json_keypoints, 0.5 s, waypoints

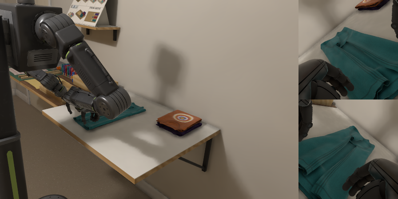R 267 -73 833, 5 14 -99, 99 14 7, 31, tips 12 17 104, 18 61 106, 3 61 105, -11 62 102, -23 64 92. L 276 69 833, 4 -14 -99, -99 15 -6, 32, tips 12 -17 104, 18 -61 106, 3 -62 105, -11 -62 102, -23 -63 92. Base. Camera -352 -1037 1385, 69 63 -35, 69 -72 7
{"right": {"points": [261.0, -90.2, 952.1, 241.7, -77.0, 831.6, 292.2, -69.9, 835.2], "thumb": [12.1, 17.5, 104.5], "index": [17.8, 61.2, 105.8], "middle": [3.1, 61.3, 105.2], "ring": [-10.7, 62.0, 102.2], "little": [-23.4, 63.6, 91.9]}, "left": {"points": [270.4, 85.1, 951.7, 250.1, 72.4, 831.3, 301.3, 64.8, 834.6], "thumb": [12.1, -17.2, 104.3], "index": [17.8, -61.4, 105.6], "middle": [3.1, -61.9, 104.9], "ring": [-10.6, -62.3, 102.1], "little": [-22.8, -63.5, 92.1]}, "base": [0.0, 0.0, 0.000]}

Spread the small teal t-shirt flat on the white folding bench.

{"right": {"points": [258.7, -86.5, 912.1, 239.8, -72.1, 791.7, 290.7, -67.0, 795.3], "thumb": [12.1, 17.3, 104.5], "little": [-23.4, 63.7, 91.9]}, "left": {"points": [268.4, 77.8, 911.9, 248.6, 63.8, 791.5, 300.2, 58.3, 794.9], "thumb": [12.2, -17.1, 104.3], "ring": [-10.6, -62.4, 102.1], "little": [-22.8, -62.8, 92.1]}, "base": [0.0, 0.1, 0.000]}
